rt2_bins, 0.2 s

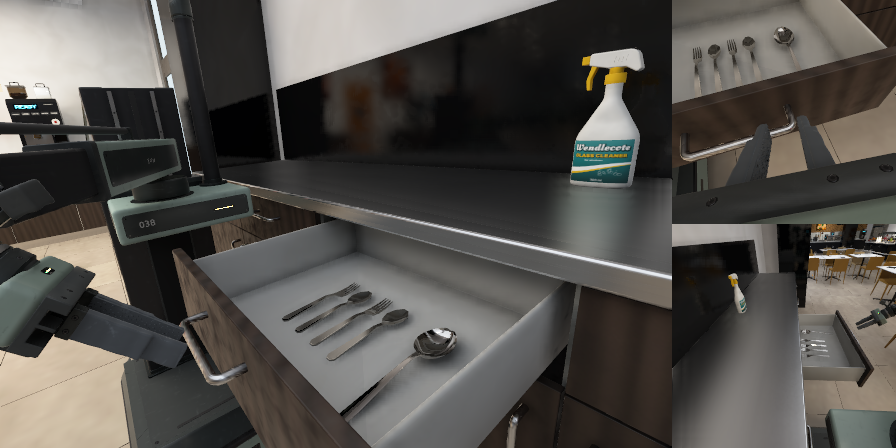R 708 -119 142, 17 72 -68, 99 -13 11, 33. Camera 1064 -141 350, -78 56 -28, 60 79 -8

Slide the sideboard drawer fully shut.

0 115 119 110 101 135 134 179
